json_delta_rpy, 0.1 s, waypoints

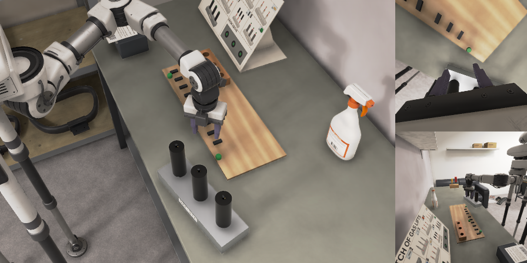R 656 -169 146, -1 1 -100, 73 -68 -1, 55. Base. Camera 318 -953 1209, 23 58 -78, 91 -42 -4

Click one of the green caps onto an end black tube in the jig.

{"arm": {"position": {"x": 30.3, "y": -9.7, "z": -71.3}, "rotation": {"roll": -0.3, "pitch": -0.3, "yaw": 0.3}}, "base": {"forward": -0.7, "left": -0.1, "turn_left": 0.0}}
